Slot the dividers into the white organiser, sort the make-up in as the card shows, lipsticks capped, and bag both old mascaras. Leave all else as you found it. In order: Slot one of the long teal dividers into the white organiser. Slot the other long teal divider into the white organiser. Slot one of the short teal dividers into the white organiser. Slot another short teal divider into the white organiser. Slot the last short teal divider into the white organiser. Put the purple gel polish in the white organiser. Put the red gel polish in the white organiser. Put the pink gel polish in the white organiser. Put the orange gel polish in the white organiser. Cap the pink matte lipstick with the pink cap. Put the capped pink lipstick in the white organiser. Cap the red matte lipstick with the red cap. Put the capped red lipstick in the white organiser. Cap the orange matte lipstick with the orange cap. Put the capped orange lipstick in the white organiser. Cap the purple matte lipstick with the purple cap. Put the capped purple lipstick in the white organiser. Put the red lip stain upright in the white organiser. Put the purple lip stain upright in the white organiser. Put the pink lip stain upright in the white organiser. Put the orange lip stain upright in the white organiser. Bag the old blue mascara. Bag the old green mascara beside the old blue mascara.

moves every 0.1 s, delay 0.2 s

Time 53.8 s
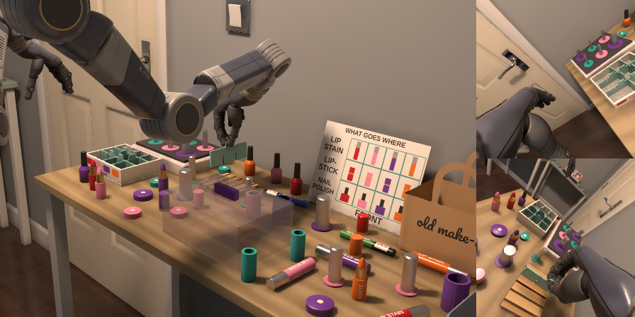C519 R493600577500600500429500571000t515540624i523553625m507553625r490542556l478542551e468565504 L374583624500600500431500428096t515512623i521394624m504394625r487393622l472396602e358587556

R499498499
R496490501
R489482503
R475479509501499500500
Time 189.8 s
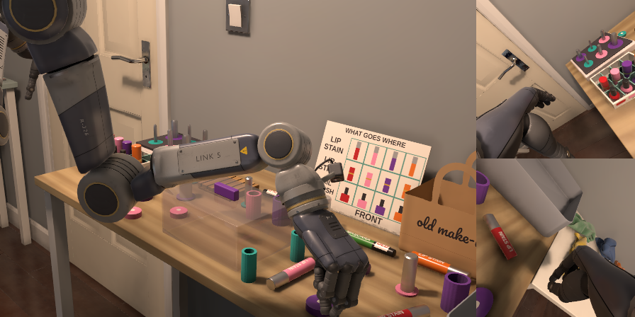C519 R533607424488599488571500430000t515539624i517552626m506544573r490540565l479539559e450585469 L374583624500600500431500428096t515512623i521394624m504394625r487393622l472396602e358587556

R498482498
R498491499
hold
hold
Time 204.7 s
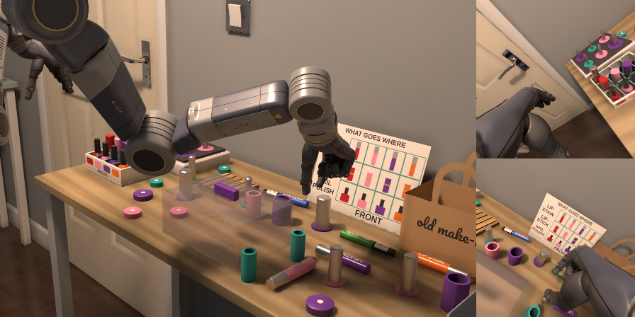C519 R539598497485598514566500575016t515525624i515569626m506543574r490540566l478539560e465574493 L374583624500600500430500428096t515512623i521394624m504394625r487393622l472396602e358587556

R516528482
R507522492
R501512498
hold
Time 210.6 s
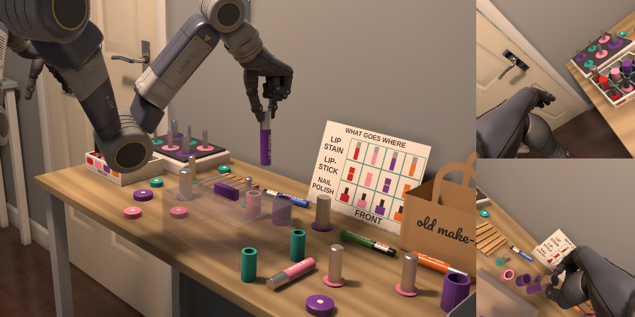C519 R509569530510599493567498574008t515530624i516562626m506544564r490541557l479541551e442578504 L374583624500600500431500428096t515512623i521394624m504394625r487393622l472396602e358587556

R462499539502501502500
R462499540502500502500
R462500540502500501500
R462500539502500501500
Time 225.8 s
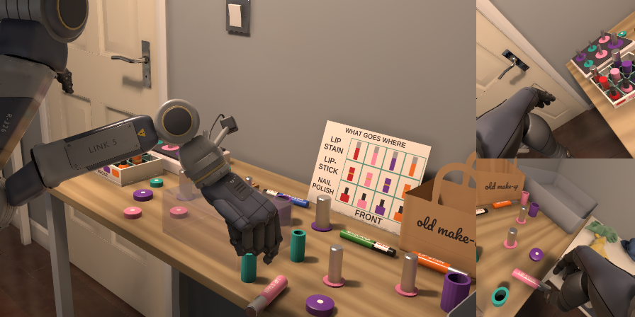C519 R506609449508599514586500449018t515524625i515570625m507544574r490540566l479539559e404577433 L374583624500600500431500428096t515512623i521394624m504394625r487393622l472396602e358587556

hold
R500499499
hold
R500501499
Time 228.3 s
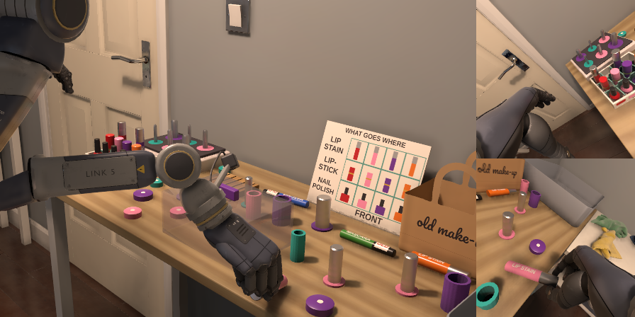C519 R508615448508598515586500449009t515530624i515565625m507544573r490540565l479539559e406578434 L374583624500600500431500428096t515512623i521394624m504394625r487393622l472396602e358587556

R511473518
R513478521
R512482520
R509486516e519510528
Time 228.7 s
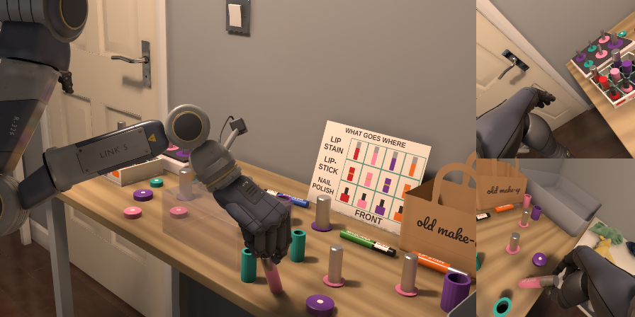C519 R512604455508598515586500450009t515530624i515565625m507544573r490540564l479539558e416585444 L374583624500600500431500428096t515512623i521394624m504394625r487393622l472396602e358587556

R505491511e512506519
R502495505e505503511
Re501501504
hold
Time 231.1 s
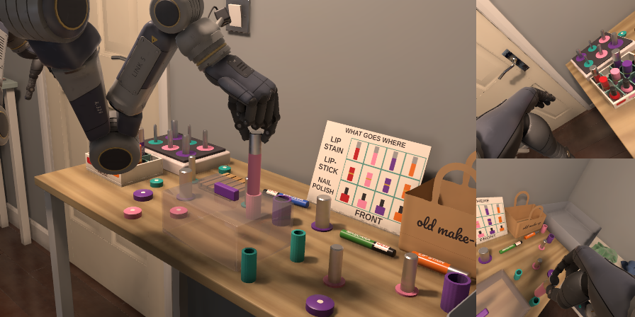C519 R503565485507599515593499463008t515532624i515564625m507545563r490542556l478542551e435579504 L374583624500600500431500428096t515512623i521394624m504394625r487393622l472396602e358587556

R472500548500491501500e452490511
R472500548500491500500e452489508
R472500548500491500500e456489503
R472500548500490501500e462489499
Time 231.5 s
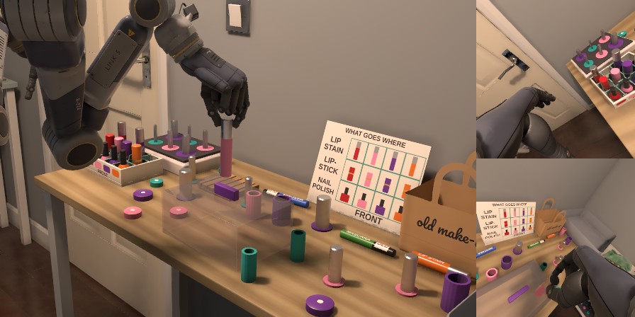C519 R491566506505599516597499476008t515532624i515564625m507545563r490542556l478542551e414576508 L374583624500600500431500428096t515512623i521394624m504394625r487393622l472396602e358587556

R472499548501490501500e472492495
R473500548501491500500e480496494
R473500548500491500500
R473499548500490500500
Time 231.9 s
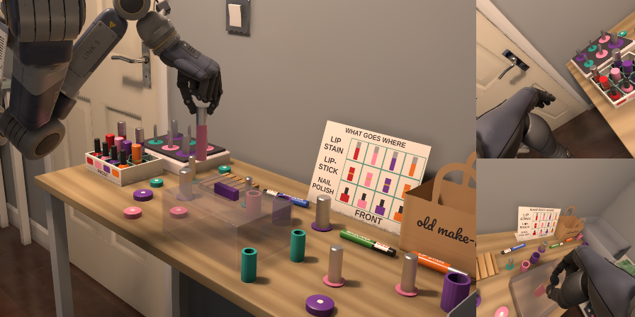C519 R478566528502599517599500490008t515532624i515564625m507545563r490542556l478542551e400573506 L374583624500600500431500428096t515512623i521394624m504394625r487393622l472396602e358587556

R473499548501490500500
R473500547501491501500
R473499547501491501500e489489507
R473499547501491500500e490488508
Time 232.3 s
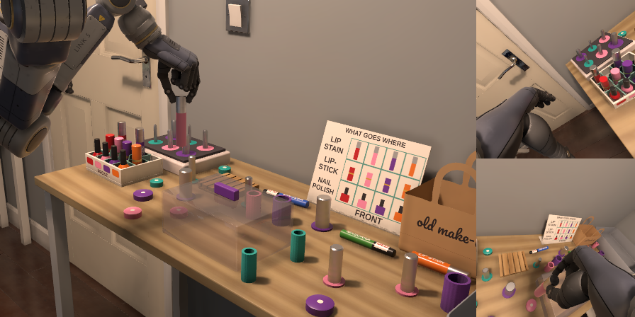C519 R466566550500599517600499504008t515532624i515564625m507545563r490542556l478542551e396570506 L374583624500600500431500428096t515512623i521394624m504394625r487393622l472396602e358587556

R473499547500491500500e492488509
R473499547500491500500e494487511
R473499547501491500500e495486512
R473499547501490500500e497486513
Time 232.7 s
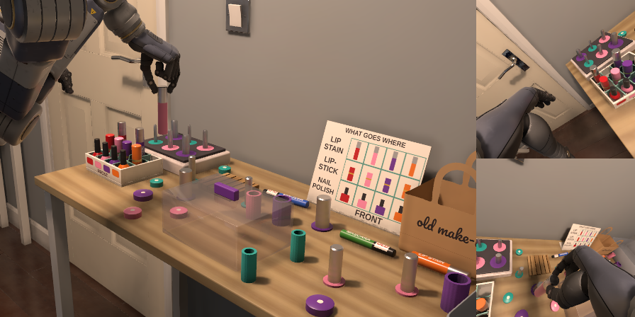C519 R454566571497599516598500517008t515532624i515564625m507545563r490542556l478542551e392564510 L374583624500600500431500428096t515512623i521394624m504394625r487393622l472396602e358587556

R473499547501490500500e498484515
R473499547501491500500e502485516
R474500547501491500500e506484518
R475505546501491500500
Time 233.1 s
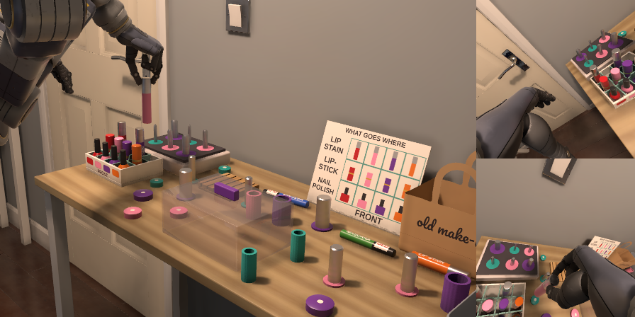C519 R440566595495599516594499533008t515532624i515564625m507545563r490542556l478542551e391558517 L374583624500600500431500428096t515512623i521394624m504394625r487393622l472396602e358587556

R476513542501492501500
R485529526501495501500
R494543509501498500500
R500541500
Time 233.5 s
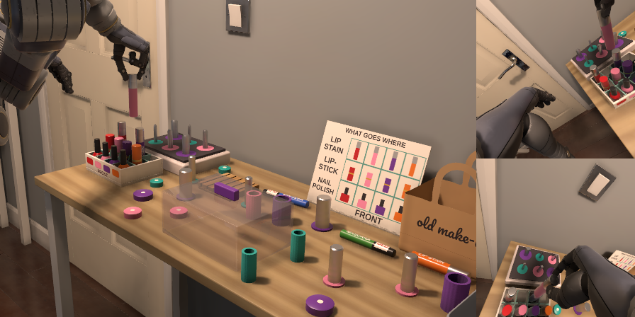C519 R430570612493599515590500543008t515532624i515564625m507545563r490542556l478542551e394553522 L374583624500600500431500428096t515512623i521394624m504394625r487393622l472396602e358587556

R501529498
R500515498
R500504498
hold
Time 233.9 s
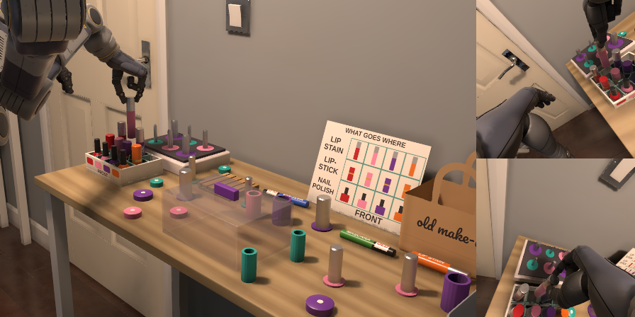C519 R430586613493599515590500544008t515532624i515564625m507545563r490542556l478542551e396559519 L374583624500600500430500428096t515512623i521394624m504394625r487393622l472396602e358587556

hold
hold
hold
R501499498
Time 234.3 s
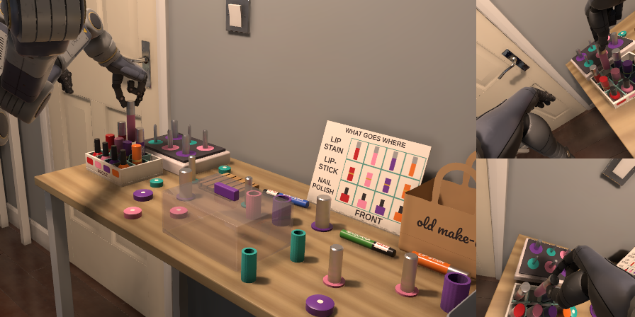C519 R429586613493599515590499544008t515532624i515564625m507545563r490542556l478542551e396559519 L374583624500600500431500428096t515512623i521394624m504394625r487393622l472396602e358587556

R501499497
hold
hold
hold
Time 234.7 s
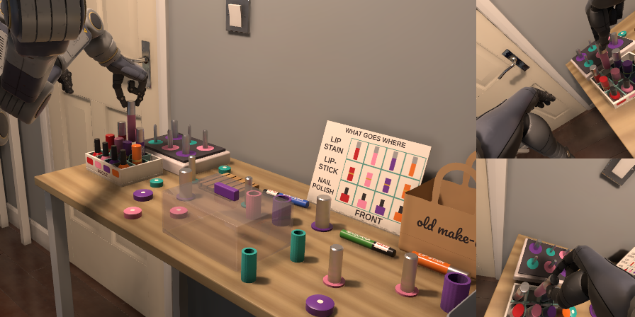C519 R430586613493599515590499544008t515532624i515564625m507545563r490542556l478542551e396559518 L374583624500600500431500428096t515512623i521394624m504394625r487393622l472396602e358587556

R499510500
R499522501e501504497
R500529500
R499530499
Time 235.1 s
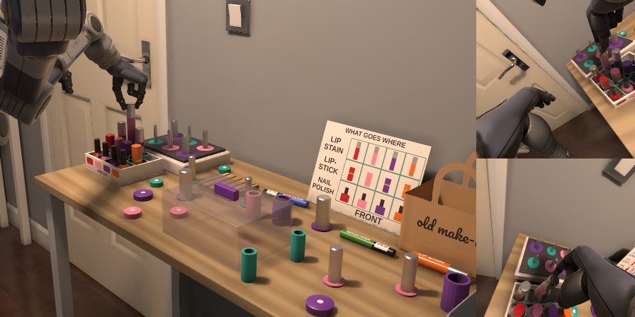C519 R430591613493599515590499544008t515532624i515564625m507545563r490542556l478542551e396560518 L374583624500600500431500428096t515512623i521394624m504394625r487393622l472396602e358587556

R500526498
R500518498t501506499i501495499r500501500
R500510499t500502500i500498500r500501500
R500503499t500499500i500501500r500499500
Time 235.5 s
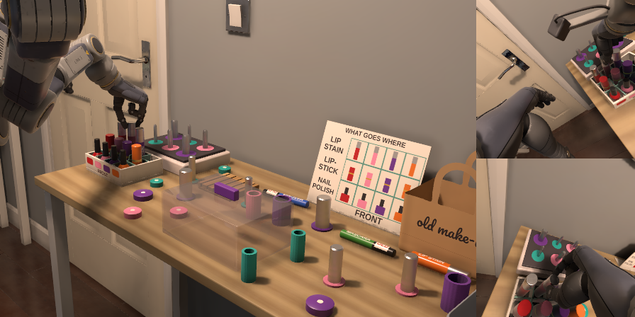C519 R429603613493599516590499544008t515532624i515564625m507545563r490543556l478542551e398564516 L374583624500600500431500428096t515512623i521394624m504394625r487393622l472396602e358587556

Rt500498500i500502500r500499500
Rt500497500i500503500
Ri500502500
Rt500497500m500499502r500500501l500499501
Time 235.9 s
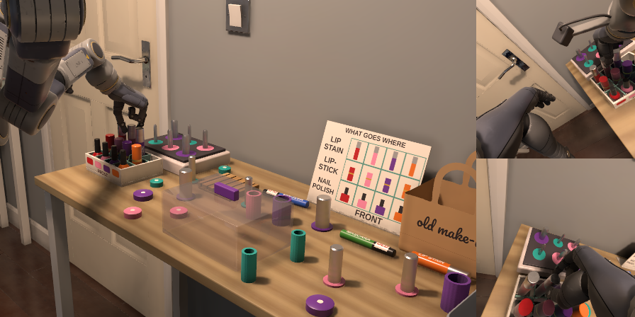C519 R429604613493599515590499544011t515529624i515566625m507545563r490542556l478542551e399564516 L374583624500600500431500428096t515512623i521394624m504394625r487393622l472396602e358587556

Rm500499505r500498503
R500497498t500498500i500501500m500498507r500499506l501498505
R500489498t500498500m499499507l501499504
R501478497r500500503
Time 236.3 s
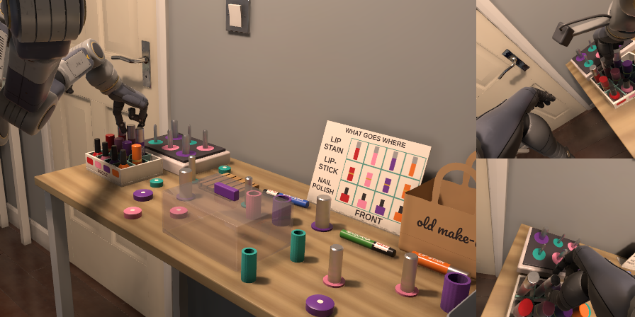C519 R430603613493599515590499544014t515527624i515568625m507543568r490540560l478540554e398564516 L374583624500600500431500428096t515512623i521394624m504394625r487393622l472396602e358587556

R506466493m499501504r500500502l501498503
R512461487m500500502r500500502l501499503e494494502
R521473478m500500502r500500502e496502495
R528490471m500500502r500500502
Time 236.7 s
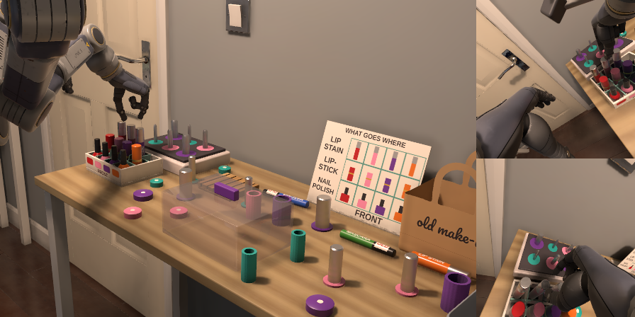C519 R432590611493599516590499544015t515525624i515568625m506543573r490541563l479538557e396562516 L374583624500600500431500428096t515512623i521394624m504394625r487393622l472396602e358587556

R524505475r500500502l500500501
R514511485l500500501
R505508494
R501502498
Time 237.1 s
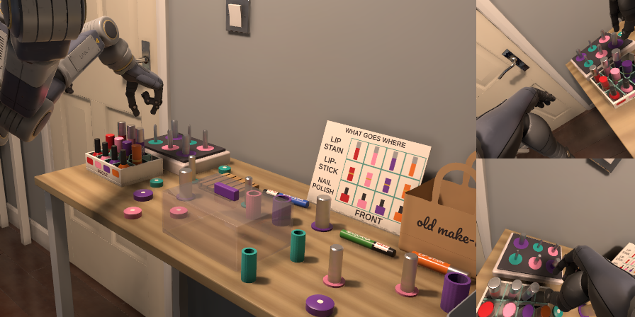C519 R442590601493599516590500544015t515525624i515568625m506543574r490541565l479539559e398567511 L374583624500600500430500428096t515512623i521394624m504394625r487393622l472396602e358587556

hold
hold
B500499500
B500491500
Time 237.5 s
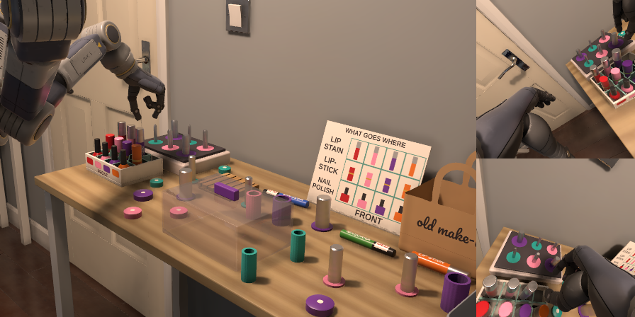C519 R442591601493599515590499544015t515525624i515568625m506543574r490541566l479539559e398568511 L374583624500600500431500428096t515512623i521394624m504394625r487393622l472396602e358587556

B500478500
B500463500
B500451499
B499445499
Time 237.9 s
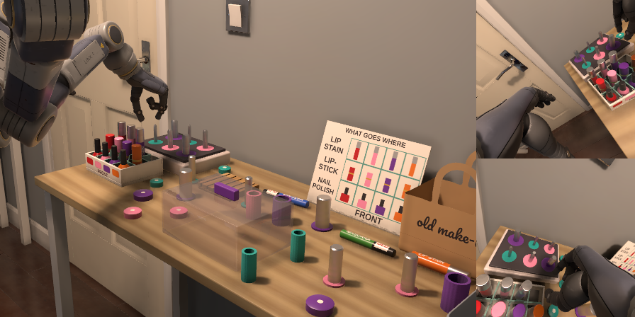C519 R447591596494599515590499544015t515525624i515568625m506543574r490541566l479539559e404568505 L379583619500600499431500428096t515512623i521394624m504394625r487393622l472396602e364587550

B499445500
B500451500
B500461500
B500475500
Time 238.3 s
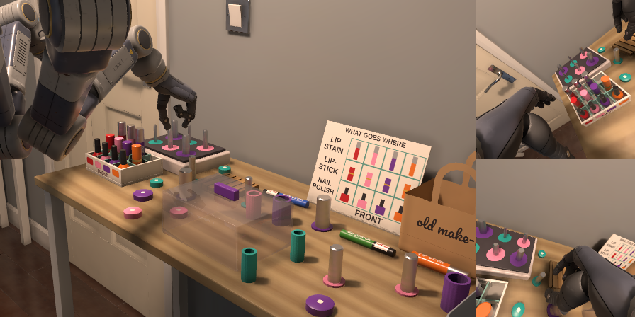C519 R466591577493598516590500543015t515525624i515568625m506543574r490541566l479539559e421568488 L398582600499600500430500428096t515512623i521394624m504394625r487393622l472396602e381587533

B500490500
hold
hold
R499488500 B500499500
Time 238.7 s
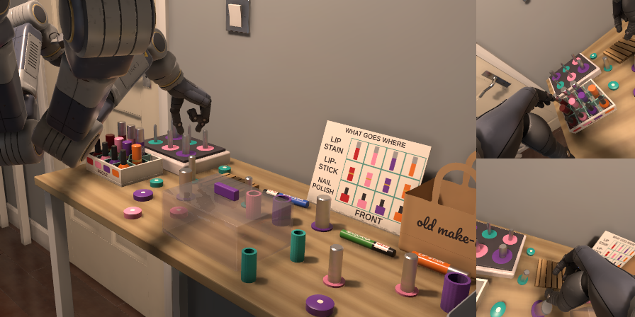C519 R470591574493599515590499544015t515525624i515568625m506543574r490541566l479539559e426568484 L402583597500600500430500428096t515512623i521394624m504394625r487393622l472396602e386587529

R502475497
R503460496
R503451495t500495500i500505500
R508452491500499500500t500487500i500513500
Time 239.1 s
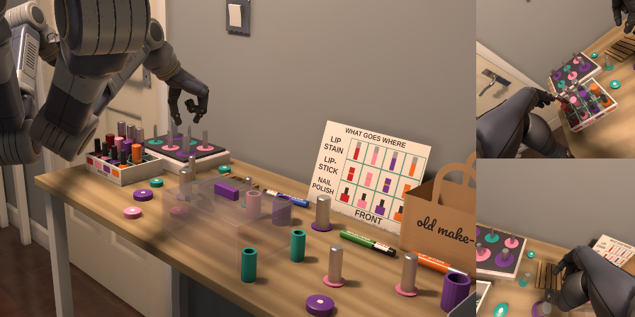C519 R471578573493599516590499544015t515525624i515569625m506543574r490541566l479539559e425564487 L403583596500600500430500428096t515512623i521394624m504394625r487393622l472396602e386587529

R517460484499498500500t500479500i500521500e500484514
R529475473498497500500t500474500i500525500
R539490464497497501500t500473498i500525498
R543498461497496501500t500482498
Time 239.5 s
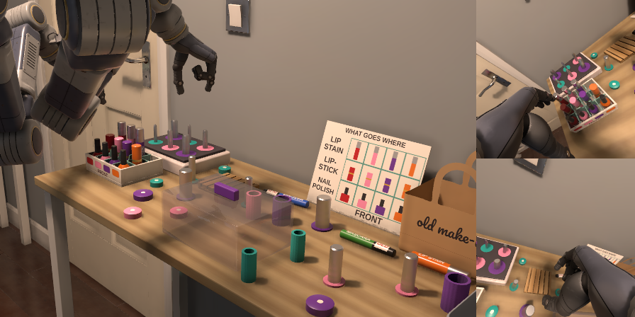C519 R478564567493599514589500546045t515506625i515589626m506543574r490541566l479539559e426559492 L402583597500600500430500428096t515512623i521394624m504394625r487393622l472396602e386587528

R543500461497496500500
R542500462498496500500e517503505
R541500462498496500500e518499508
R541499462497496500500
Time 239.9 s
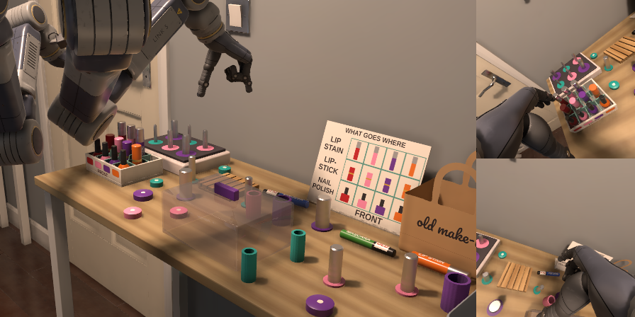C519 R497564550491599510586503551071t515488623i515605624m506543574r490541566l479539559e433561494 L403583596500600500430500428096t515512623i521394624m504394625r487393622l472396602e386587528

R542499462497496500500
R542499462497496500500
R542500461497496500500
R541500462497496501500
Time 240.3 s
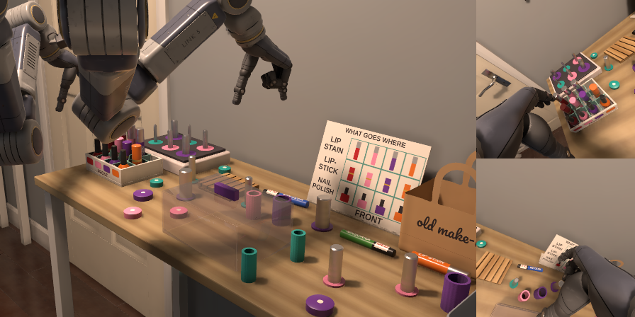C519 R516564534490599505583505556071t515488623i515605623m506543574r490541566l479539559e444561498 L402583596500600500430500428096t515512623i521394624m504394625r487393622l472396602e386587529

R541499462498496501500e537491508
R542499462498496500500e538489506
R542500462497496500500e541490502
R541500462497496500500e543491499
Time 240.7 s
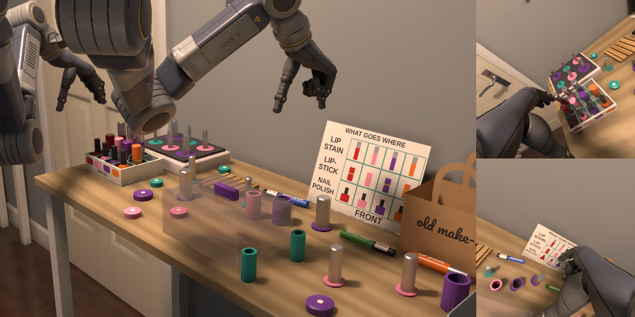C519 R536564516489599500578509562071t515488623i515605623m506543574r490541566l479539559e461557501 L402583596500600500430500428096t515512623i521394624m504394625r487393622l472396602e386587529

R541500461497497500500e543490496
R541499462498497500500
R541499462498496500500
R541500462497496500500
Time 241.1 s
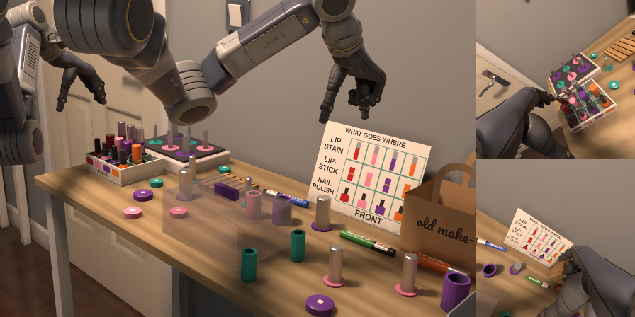C519 R553564501488599496575512565071t515488623i515605623m506543574r490541566l479539559e480552499 L402583596500600500430500428096t515512623i521394624m504394625r487393622l472396602e386587529

R541499462497496500500
R541499462498496499500e539484480
R540501463498496499500e537483478
R538509465498497500500
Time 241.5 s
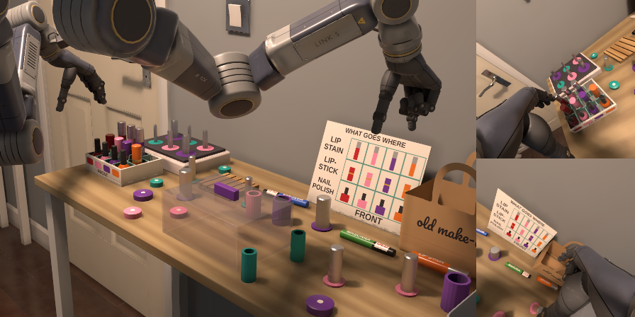C519 R571564485488599491571515569071t515488623i515605623m506543574r490541566l479539559e500546491 L403583596500600500430500428096t515512623i521394624m504394625r487393622l472396602e386587529

R534520469498497500500
R521536480
R508549491499499499500
R501555498e488524496
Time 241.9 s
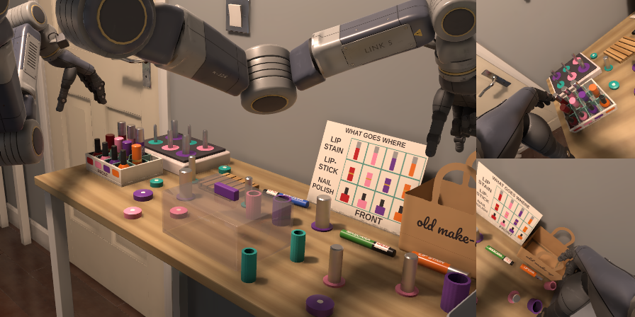C519 R586573472487598488567517572071t515488623i515605623m506543574r490541566l479539559e510545481 L403583596500600500430500428096t515512623i521394624m504394625r487393622l472396602e386587529

R499555500e487522497
R499554501
R499551500
R499540499
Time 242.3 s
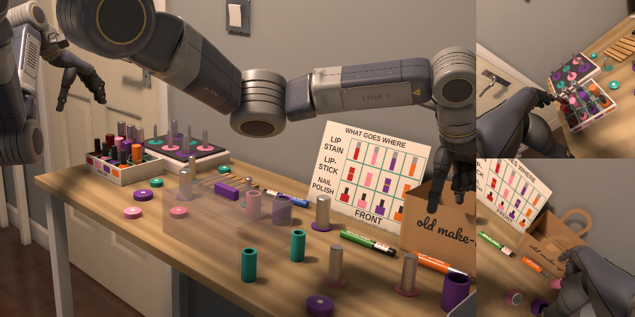C519 R586597472488598487567518572071t515488623i515605623m506543574r490541566l479539559e506555478 L403583596500600500430500428096t515512623i521394624m504394625r487393622l472396602e386587529

R499527499
R498513500
R498503500
hold
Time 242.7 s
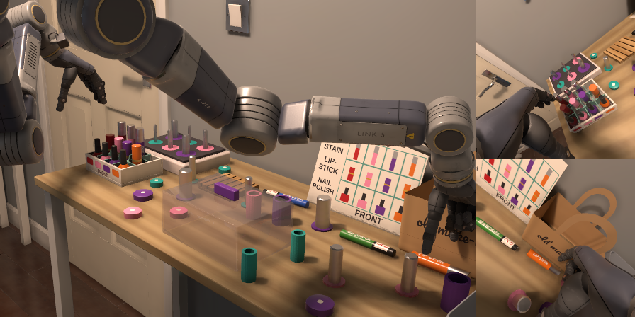C519 R586611471488598487567517572071t515488623i515605623m506543574r490541566l479539559e503559475 L403583596500600500430500428096t515512623i521394624m504394625r487393622l472396602e386587529

hold
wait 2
R499499501
R498499501
hold
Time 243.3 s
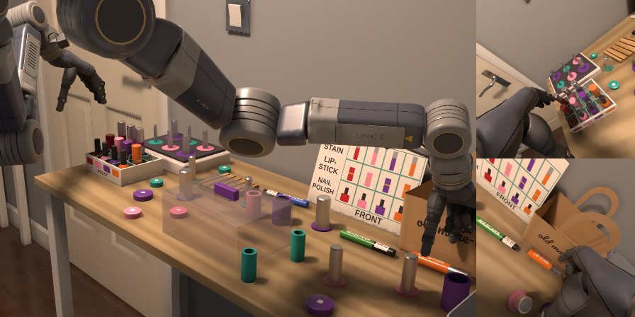C519 R586611472488599487567517572071t515488623i515605623m506543574r490541566l479539559e503559476 L403583596500600500430500428096t515512623i521394624m504394625r487393622l472396602e386587529

hold
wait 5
R502509501500497500500
R505520502500493500500
R505522501500494500500
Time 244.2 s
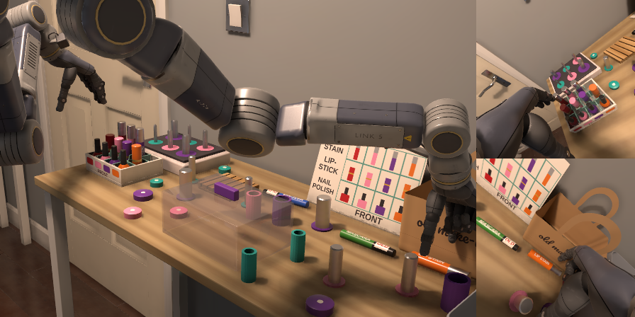C519 R586611472489598487567517572071t515488623i515605623m506543574r490541566l479539559e504560475 L403583596500600500430500428096t515512623i521394624m504394625r487393622l472396602e386587529

R503518501500496499500
R500515500
R498512499
R496509496
